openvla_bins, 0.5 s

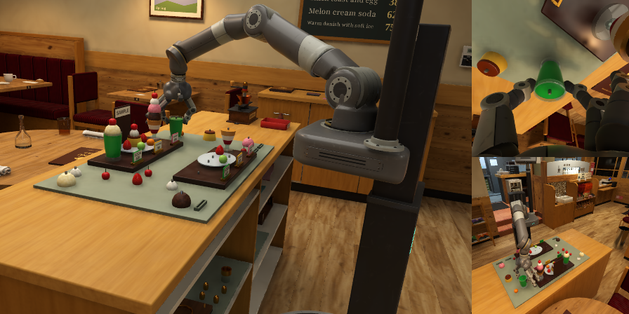R -251 -158 1673, -12 85 52, -97 0 -23, 50, tips 0 -39 176, 30 113 166, 0 34 178, -30 114 165. Base. Camera 444, 7 -96 -29

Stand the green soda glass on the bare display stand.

133 59 107 128 128 128 58 128 128 128 128 118 134 128 128 128 128 119 133 128 128 128
